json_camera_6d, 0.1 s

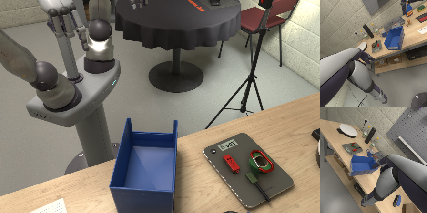R -229 -170 677, 2 76 65, 69 46 -55, 62, tips 17 -6 137, 28 108 138, 5 37 99, -11 31 88. L -116 -354 898, 2 75 66, -68 -48 56, 106, tips 17 12 136, 28 -115 137, 6 -116 138, -18 -116 134. Camera 1568, -2 -75 -66
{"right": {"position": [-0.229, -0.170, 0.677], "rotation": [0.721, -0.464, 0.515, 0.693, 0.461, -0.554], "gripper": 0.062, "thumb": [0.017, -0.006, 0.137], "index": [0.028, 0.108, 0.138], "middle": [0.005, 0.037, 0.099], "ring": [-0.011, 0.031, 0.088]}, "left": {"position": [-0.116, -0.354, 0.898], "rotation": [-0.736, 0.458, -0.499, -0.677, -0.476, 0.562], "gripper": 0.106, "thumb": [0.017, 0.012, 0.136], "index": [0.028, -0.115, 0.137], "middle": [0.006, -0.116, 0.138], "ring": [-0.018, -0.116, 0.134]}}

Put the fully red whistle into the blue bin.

{"right": {"position": [-0.190, -0.149, 0.682], "rotation": [0.664, -0.480, 0.573, 0.747, 0.409, -0.524], "gripper": 0.047, "thumb": [0.017, 0.006, 0.137], "index": [0.027, 0.097, 0.138], "middle": [0.005, 0.037, 0.099], "ring": [-0.011, 0.031, 0.088]}, "left": {"position": [-0.116, -0.354, 0.898], "rotation": [-0.736, 0.458, -0.499, -0.677, -0.476, 0.562], "gripper": 0.106, "thumb": [0.017, 0.012, 0.136], "index": [0.028, -0.115, 0.137], "middle": [0.006, -0.116, 0.138], "ring": [-0.018, -0.116, 0.134]}}
